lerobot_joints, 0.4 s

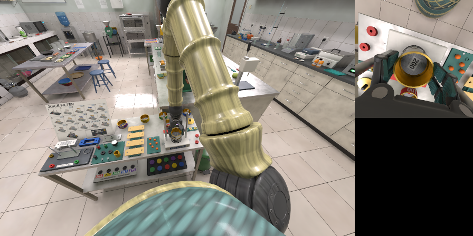R joints 133 14 -16 125 18 -8 -8, 538 -408 115, -1 0 -100, 50 87 -1, 79. Torso joints 710. Base. Head -41 44. Camera 113 -54 802, 55 -47 -69, -65 -76 0
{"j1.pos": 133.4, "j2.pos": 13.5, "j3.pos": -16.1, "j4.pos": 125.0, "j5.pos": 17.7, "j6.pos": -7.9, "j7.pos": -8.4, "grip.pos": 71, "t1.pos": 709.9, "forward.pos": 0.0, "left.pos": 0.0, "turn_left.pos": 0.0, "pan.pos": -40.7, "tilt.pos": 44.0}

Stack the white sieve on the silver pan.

{"j1.pos": 132.9, "j2.pos": 13.8, "j3.pos": -15.9, "j4.pos": 124.8, "j5.pos": 17.6, "j6.pos": -7.5, "j7.pos": -8.5, "grip.pos": 62, "t1.pos": 710.0, "forward.pos": 0.0, "left.pos": 0.0, "turn_left.pos": 0.0, "pan.pos": -40.7, "tilt.pos": 44.0}
